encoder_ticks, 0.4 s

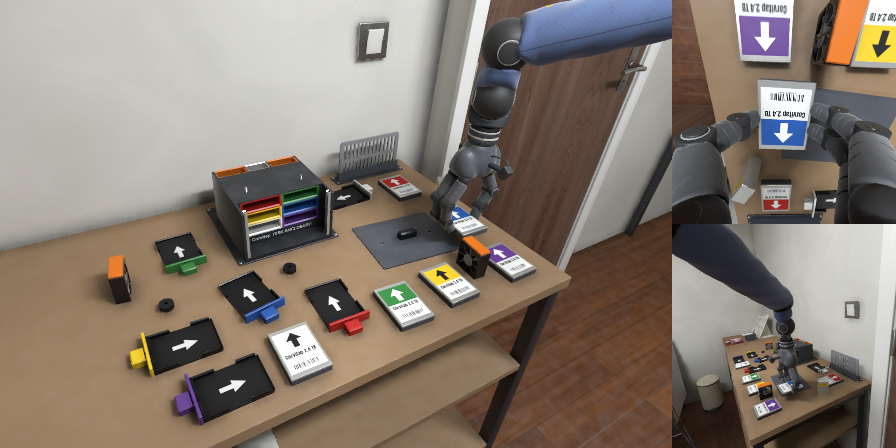R joints 104 53 -121 102 -68 5 51, 743 -401 858, 1 3 -100, 5 100 3, 63, tips 0 -43 176, 15 43 178, -15 43 178. Torso joints 691. Base. Camera 187 274 1388, 70 -44 -56, -51 -86 4
3236,2651,672,3214,1276,2103,2625,63,0,-43,176,15,43,178,-15,43,178,691,0,0,2048

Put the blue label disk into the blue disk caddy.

3224,2565,705,3233,1268,2104,2705,48,0,-5,163,15,12,170,-15,12,170,691,0,0,2048
